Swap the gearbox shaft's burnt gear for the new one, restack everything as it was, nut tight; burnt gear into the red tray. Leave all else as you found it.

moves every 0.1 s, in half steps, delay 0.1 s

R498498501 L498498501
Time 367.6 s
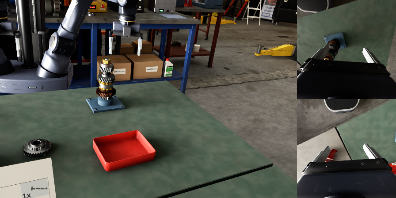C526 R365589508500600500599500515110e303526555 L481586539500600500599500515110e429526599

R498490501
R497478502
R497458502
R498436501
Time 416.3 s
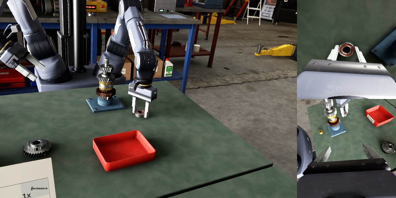C526 R406598492576564509512500401105e354524556 L504639505500600500415500552062e481543570

hold
hold
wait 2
L501478502500500500522
L499452503
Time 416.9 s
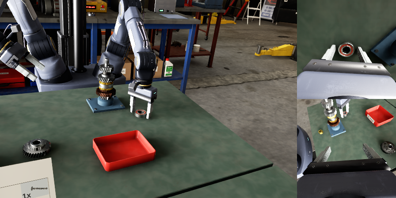C526 R406598492576564509512500401105e354524556 L504637504500600500415500552070e481542571

L497420507497502502500
L491400513492502505500
L481394522483504511500
L469400534475506516500
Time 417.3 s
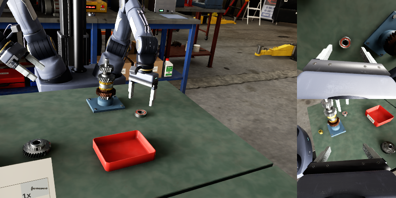C526 R406598492576564509512500401105e354524556 L501618507496600494416500554092e481534581

L459414548466510522500
L448430557461512528500
L442446561457514533500
L440458562458514534500
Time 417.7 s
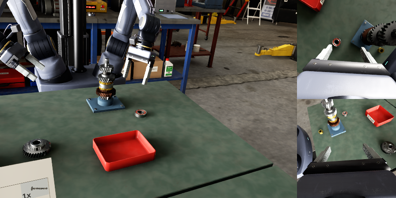C526 R406598492576564509512500401105e354524556 L491603518476591467420501561092e487522608

L432468558457514537500
L426478547459514536500
L423498521469510529500
L423516495476508522500
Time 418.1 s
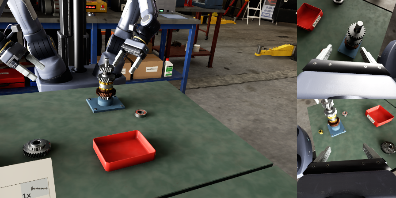C526 R406598492576564509512500401105e354524556 L476599527452570447426500567092e492521626

L435530473487504513500
L450536463496502505500
L466528469
L481518481500500500460
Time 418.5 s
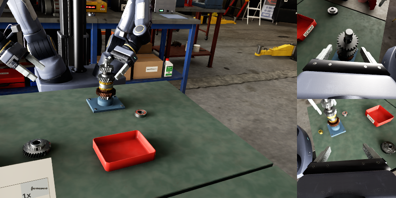C526 R406598492576564509512500401105e354524556 L464605520447564445428500569092e493522616

L491506494500500500460
L497500499500500500460
hold
L501498502500500500460
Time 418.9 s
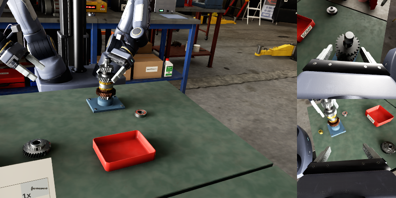C526 R406598492576564509512500401105e354524556 L463606519447564445428500569075e493523615

L499498503500500500460
L501498502500500500490
L501498502500500500490
L501498502500500500490
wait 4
L501478502
L501452502
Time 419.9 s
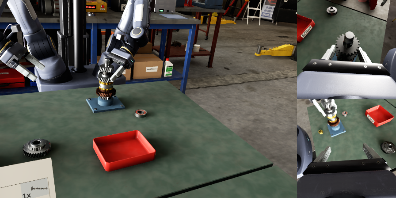C526 R406598492576564509512500401105e354524556 L463606519447565445428500569071e492522615

L501418502
L502396503
L502390503
L504396507
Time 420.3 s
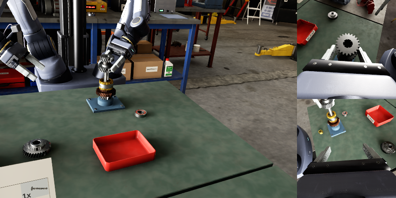C526 R406598492576564509512500401105e354524556 L463590519447565445428500569071e490520624

L509424525
L515450550
L524476578
L532492598
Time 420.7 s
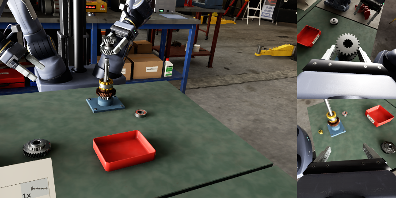C526 R406598492576564509512500401105e354524556 L466576526447565445427500569071e490521637

L534510604
L534530602
L529556586
L522578567
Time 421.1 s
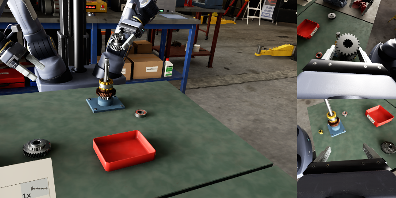C526 R406598492576564509512500401105e354524556 L473581547447564444427500569071e489524655

L514594548
L509600532
L506608520
L502606511
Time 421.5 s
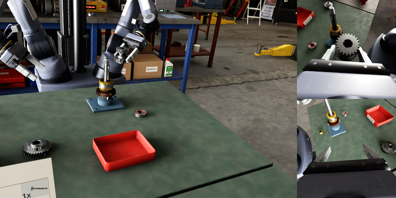C526 R406598492576564509512500401105e354524556 L476602556447564445428500569071e489523650

L502608506
L500606504
L500586504
L499566506
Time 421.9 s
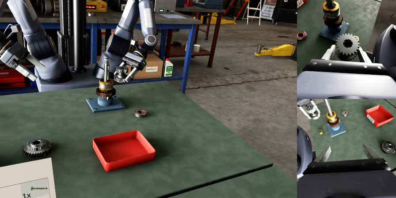C526 R406598492576564509512500401105e354524556 L476625556447565445427499569071e494522626

L499544503
L499524503
L499508503
hold
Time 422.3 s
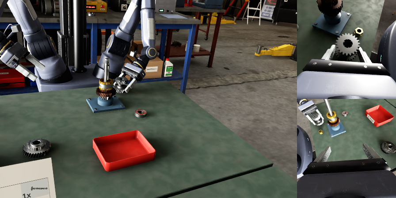C526 R406598492576564509512500401105e354524556 L476634556447564445428500569071e497524617

hold
L498502501500500500522
hold
hold
hold
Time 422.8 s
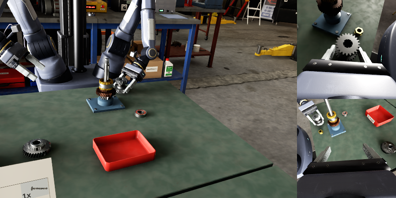C526 R406598492576564509512500401105e354524556 L476635556447565445428500569082e497524616

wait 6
L498498501
hold
hold
hold
L498482501
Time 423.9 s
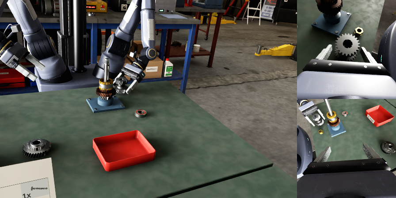C526 R406598492576564509512500401105e354524556 L476635556447565445428500569093e497524616

L498462501
L501434502
L500414500
L497412485
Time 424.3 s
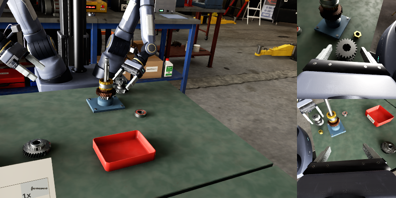C526 R406598492576564509512500401105e354524556 L476625556447565445427500569093e492521632

L495424466498500501488
L492444439
L489458417500500500500
L486472407
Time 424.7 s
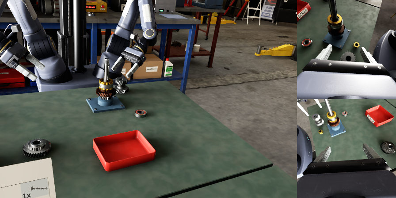C526 R406598492576564509512500401105e354524556 L475611549447564444428500569087e491521637

L480484406
L473502417
L465514427
L465524446e488508434
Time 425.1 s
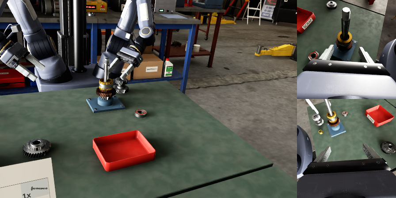C526 R406598492576564509512500401105e354524556 L470608527447565445428500569081e490521617

L469528463e489508445
L476522477
L484514486
L492506495
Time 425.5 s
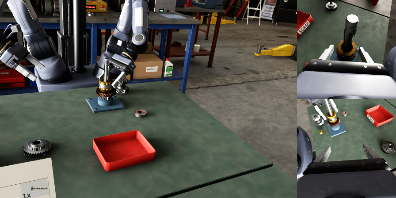C526 R406598492576564509512500401105e354524556 L464614519447565445428500569081e488523608

hold
L501498502
L501498502500500500460
L501498502500500500460
L499498503500500500460
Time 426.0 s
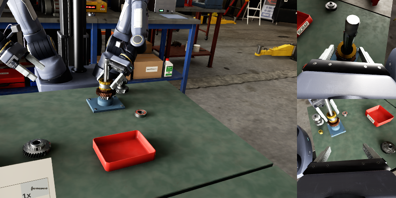C526 R406598492576564509512500401105e354524556 L463614518447564445428500569081e488523608

hold
L501500502500500500460
L501500502498500501490
L501500502500500500490
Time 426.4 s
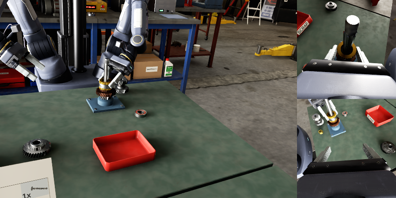C526 R406598492576564509512500401105e354524556 L463614518447564445428500569059e488523608

L501500502500500500490
hold
hold
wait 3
L500484500
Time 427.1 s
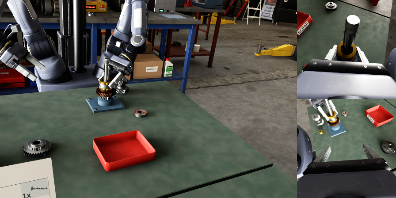C526 R406598492576564509512500401105e354524556 L463614518447564445428500569059e488523608

L500464500
L498436501
L499418503
L499408503
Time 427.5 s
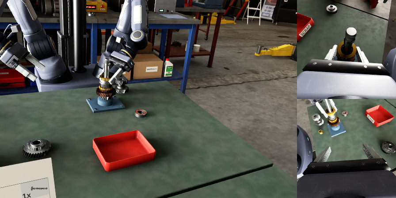C526 R406598492576564509512500401105e354524556 L463605518447564445428500569059e487521615

L499408503
L501410502
L504416502
L519432507
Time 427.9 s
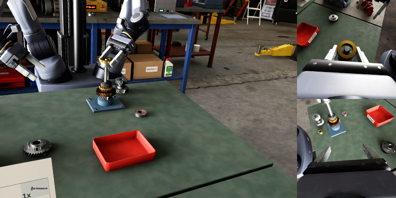C526 R406598492576564509512500401105e354524556 L463586518447564445428500569059e486519624

L540456515
L570480520
L590498525
L594524528
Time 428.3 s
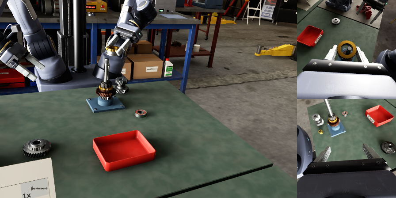C526 R406598492576564509512500401105e354524556 L474578521447564445428500569059e488520627

L583548525
L564572518
L545588514
L527596509
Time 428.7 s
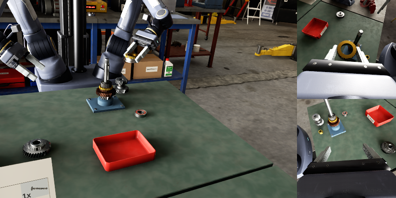C526 R406598492576564509512500401105e354524556 L490590525447564445428500569059e491521621

L519604507e513512439
L509602503
L503604505
L500600504
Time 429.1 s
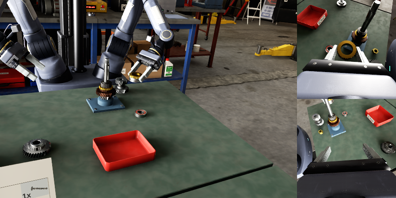C526 R406598492576564509512500401105e354524556 L494613526447564445428500569059e495525608

L499600503
L499580503
L499560503
L501538502
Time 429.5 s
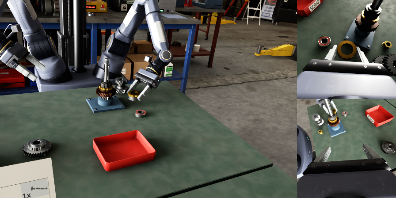C526 R406598492576564509512500401105e354524556 L494632526447564445428500569059e501532597

L499524503
L499510503
hold
hold
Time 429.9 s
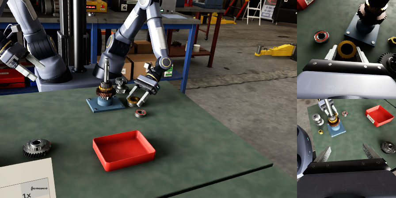C526 R406598492576564509512500401105e354524556 L494637526447564445428500569059e502533595

L499502503500500500522
hold
hold
hold
hold
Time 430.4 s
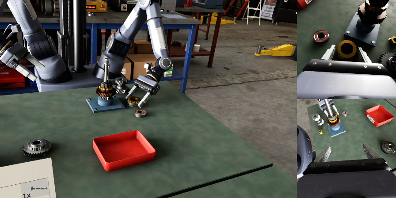C526 R406598492576564509512500401105e354524556 L494637527447564445428500569081e502533595

L500498500
hold
hold
hold
L499482503
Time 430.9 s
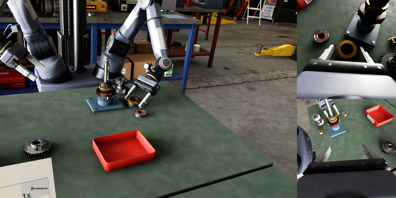C526 R406598492576564509512500401105e354524556 L494637526447564445428500569081e502533595

L499460503
L495432503
L487412501500500500497
L467408504
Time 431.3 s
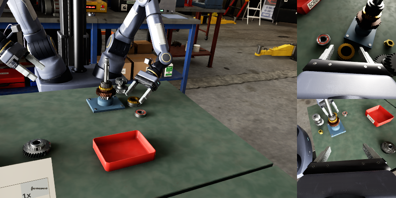C526 R406598492576564509512500401105e354524556 L493627527447564445428500569081e497527604

L445416507
L423438506
L413460501
L416486487
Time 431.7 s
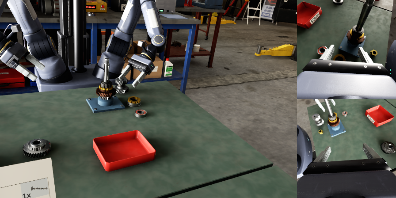C526 R406598492576564509512500401105e354524556 L480611527447564445428500569078e491522616

L427508475e480498477
L445522469
L459526469
L474522474
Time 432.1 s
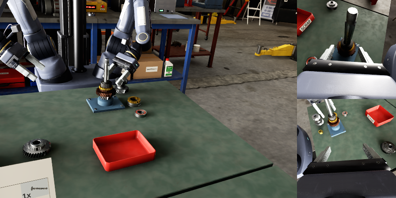C526 R406598492576564509512500401105e354524556 L466614522447564445428500569078e488522609

L485514484
L494506494
hold
L499498503
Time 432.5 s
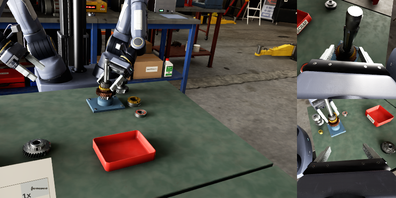C526 R406598492576564509512500401105e354524556 L463616518447564445428500569078e487523606

L499498503500500500460
L499498503500500500460
L501498502499500498460
hold
L501500502500500500460
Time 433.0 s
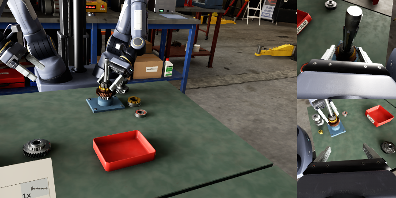C526 R406598492576564509512500401105e354524556 L463616518447564444428500569058e487523606

L501500502500500500490
L501500502500500500490
L501500502500500500490
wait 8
L500482500
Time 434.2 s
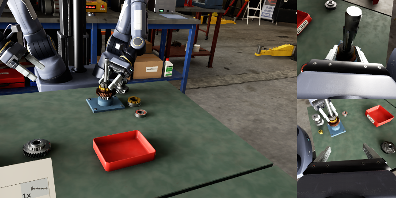C526 R406598492576564509512500401105e354524556 L463616518447564445428500569056e487523606

L500460500
L500430500
L498408501
L501400502
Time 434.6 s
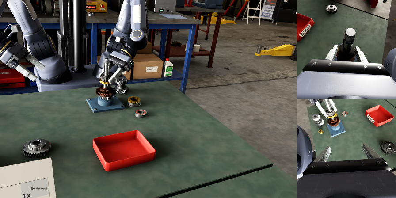C526 R406598492576564509512500401105e354524556 L463604518448565445428500569056e485520614

L501402502
L499404503
L503414505
L519434514
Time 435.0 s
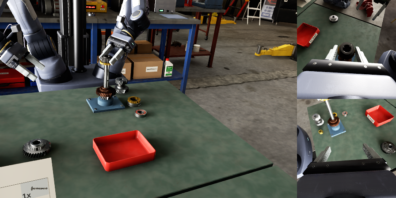C526 R406598492576564509512500401105e354524556 L463585518448565445428500569056e485519624

L539454527
L561476544
L579490556
L587502561
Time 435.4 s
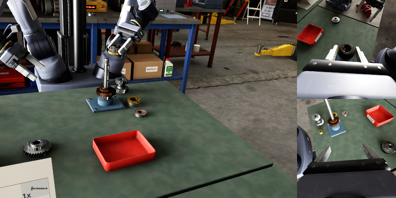C526 R406598492576564509512500401105e354524556 L475578527447565445428500569056e488520633

L587512561
L582528557
L577544553
L564566544
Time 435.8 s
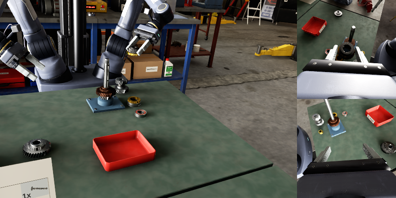C526 R406598492576564509512500401105e354524556 L493584538447564444428500569056e490520637

L550584537
L533596526
L522600516e509504428
L511604510
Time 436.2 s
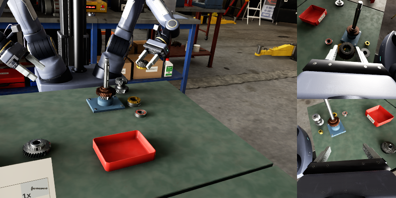C526 R406598492576564509512500401105e354524556 L501604544447564444428500569056e492521626

L503600505500500500500
L503602505
L502598503
L499582503
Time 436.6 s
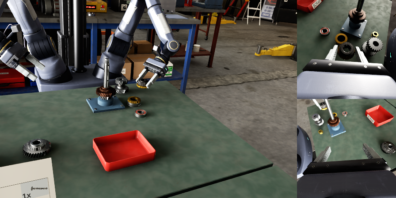C526 R406598492576564509512500401105e354524556 L502626544447564445428500569056e498526608

L498560501
L499540503
L499522503
L499510503
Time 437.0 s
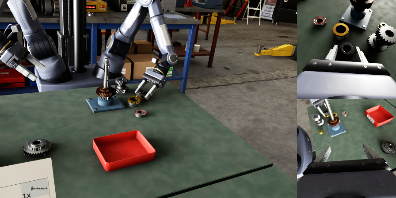C526 R406598492576564509512500401105e354524556 L502637544447564445428500569056e502531601

hold
hold
L499502503500500500522
hold
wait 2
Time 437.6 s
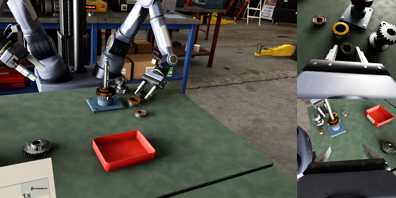C526 R406598492576564509512500401105e354524556 L502637544447564444428500569057e502531600

hold
L497500502
hold
hold
hold
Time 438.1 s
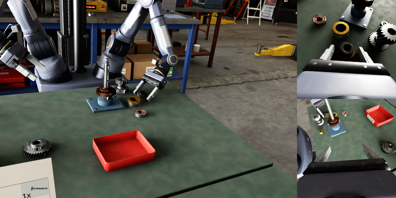C526 R406598492576564509512500401105e354524556 L502637545447564444428500569078e502531600

hold
R516504511 L498480501
R538510523 L498456501
R563518538500502500500 L502424503
R581524548 L508404505
